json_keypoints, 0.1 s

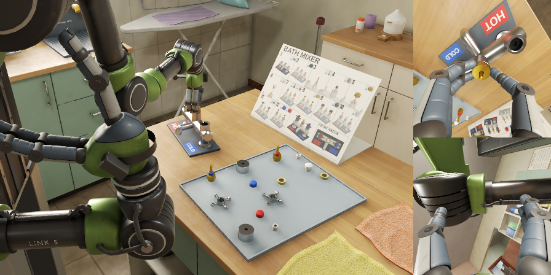R 76 -218 1464, -72 3 69, -69 2 -72, 126, tips 0 -75 146, 12 74 147, -12 74 147. L 329 638 980, 0 0 -100, 39 92 0, 23, tips 0 21 145, 12 -19 146, -12 -20 146. Base. Camera 220 -660 1666, 10 84 -53, 99 -11 0
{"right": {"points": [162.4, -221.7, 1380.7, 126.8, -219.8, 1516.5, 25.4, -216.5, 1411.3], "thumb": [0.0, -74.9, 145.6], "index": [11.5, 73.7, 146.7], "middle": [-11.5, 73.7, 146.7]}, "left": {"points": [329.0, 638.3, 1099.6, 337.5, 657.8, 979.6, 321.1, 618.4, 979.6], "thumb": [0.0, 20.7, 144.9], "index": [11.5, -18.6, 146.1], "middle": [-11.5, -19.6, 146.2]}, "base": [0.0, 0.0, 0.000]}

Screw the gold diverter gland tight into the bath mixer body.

{"right": {"points": [162.2, -222.1, 1380.5, 126.6, -220.4, 1516.4, 25.2, -216.9, 1411.2], "index": [11.5, 73.6, 146.8], "middle": [-11.5, 73.6, 146.8]}, "left": {"points": [329.2, 637.3, 1100.7, 336.0, 658.9, 980.7, 322.9, 615.2, 980.7], "thumb": [0.0, 22.7, 144.9], "index": [11.5, -20.6, 146.1], "middle": [-11.5, -21.6, 146.2]}, "base": [-0.2, 0.1, 0.000]}
